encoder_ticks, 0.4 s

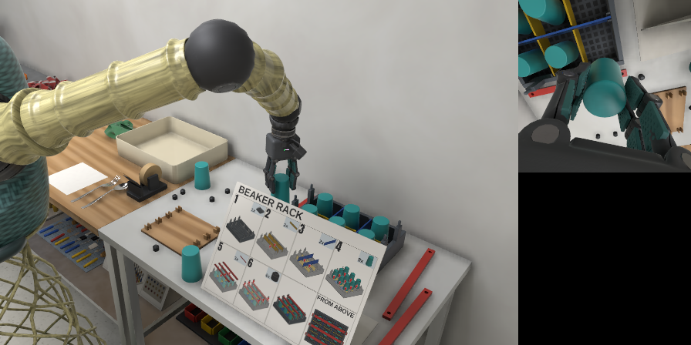R joints 129 45 31 105 -68 -58 -34, 726 -341 209, 0 0 -100, -96 29 0, 48. Torso joints 774. Camera -37 -1252 926, 52 69 -50, 80 -59 2
3514,2562,2404,3241,1276,1392,1659,48,774

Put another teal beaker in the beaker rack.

3504,2582,2396,3200,1277,1384,1607,38,774
